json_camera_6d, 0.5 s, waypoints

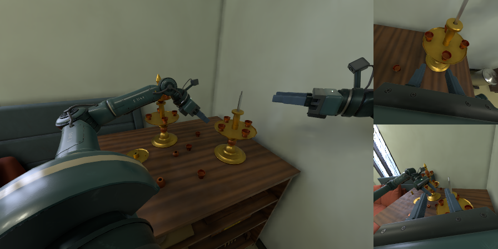R 289 -87 390, -75 -24 62, 66 -34 67, 44. L 77 -32 557, 71 52 47, 24 45 -86, 49. Base. Head 49 27. Camera 444, 0 -89 -46
{"right": {"position": [0.289, -0.087, 0.390], "rotation": [-0.056, -0.909, -0.414, 0.660, -0.345, 0.667], "gripper": 0.044}, "left": {"position": [0.077, -0.032, 0.557], "rotation": [0.658, -0.728, -0.191, 0.243, 0.446, -0.862], "gripper": 0.049}, "base": [0.000, 0.000, 0.000], "head": [0.849, 0.479]}

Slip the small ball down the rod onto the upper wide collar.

{"right": {"position": [0.289, -0.087, 0.390], "rotation": [-0.056, -0.909, -0.413, 0.661, -0.344, 0.667], "gripper": 0.044}, "left": {"position": [-0.064, 0.106, 0.609], "rotation": [0.471, -0.876, 0.101, 0.727, 0.320, -0.608], "gripper": 0.049}, "base": [0.000, 0.000, 0.000], "head": [0.849, 0.479]}
